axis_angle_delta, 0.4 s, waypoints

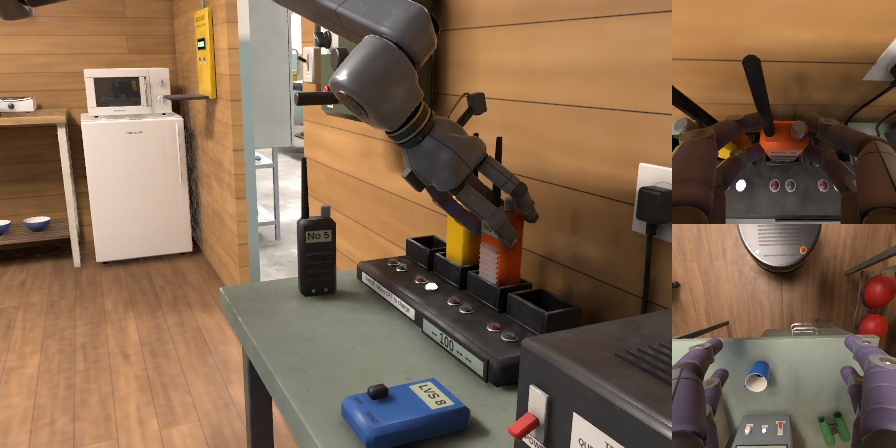R 617 17 282, 0 0 -100, 0 100 0, 151, tips 22 -87 176, 22 87 176, -22 87 176, -22 -87 176. L 567 902 153, 1 72 -70, 100 -1 0, 51, tips 22 35 175, 22 -35 175, -22 -35 175, -22 35 175. Camera 1254 396 364, -90 35 -25, 37 93 -1

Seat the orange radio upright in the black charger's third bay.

right position: 0.0 0.0 0.0
left position: 0.0 0.0 -0.9; gripper: 3.7; thumb: 0.0 -2.7 -0.9; index: 0.0 3.8 -1.5; middle: 0.0 3.8 -1.5; ring: 0.0 -3.9 -1.5
